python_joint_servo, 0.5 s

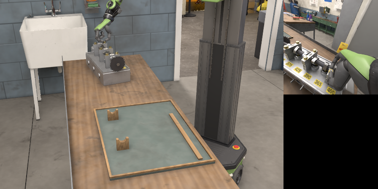R joints -49 94 91 -1 126, 424 -504 1002, 14 31 -94, 91 -43 0, 2, tips 16 35 106, 19 61 109, 6 45 63, -11 43 56. Torso joints 857. Base. Camera 1839 763 1562, -74 -52 -43, -57 82 -1
arm.servo_j([-0.851, 1.637, 1.586, -0.022, 2.193])
arm.gripper.move(0.002)
arm.move_thumb(0.016, 0.035, 0.106)
arm.move_index(0.019, 0.061, 0.109)
arm.move_middle(0.006, 0.045, 0.063)
arm.move_ring(-0.011, 0.043, 0.056)
torso.move(0.857)
base.move(0.000, 0.000, 0.000)

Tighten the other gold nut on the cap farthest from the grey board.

arm.servo_j([-0.852, 1.635, 1.586, -0.025, 2.196])
arm.gripper.move(0.010)
arm.move_thumb(0.016, 0.030, 0.107)
arm.move_index(0.018, 0.066, 0.109)
arm.move_middle(0.006, 0.043, 0.069)
arm.move_ring(-0.010, 0.042, 0.061)
base.move(0.000, 0.000, -0.001)
